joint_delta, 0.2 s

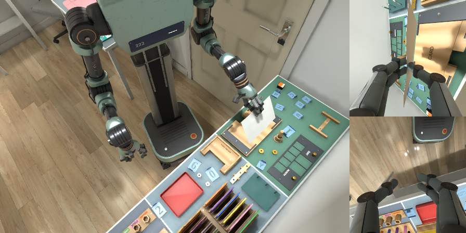R joints -5 11 114 12 -109 -85, 381 -281 108, 0 0 -100, 0 100 0, 41, tips 0 -30 145, 12 28 147, -12 28 147. L joints -21 6 126 -10 -64 23, 454 302 159, 66 21 -72, -69 -22 -69, 0, tips 0 8 145, 12 -5 146, -12 -5 146. Torso joints 817. Base. Camera 809 -175 1069, -48 13 -87, 41 91 -10

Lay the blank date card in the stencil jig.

R500499500499500500501t500500500i500500500m500500500 L498483495491510491500t500493497i500505497m500505497 B500500500
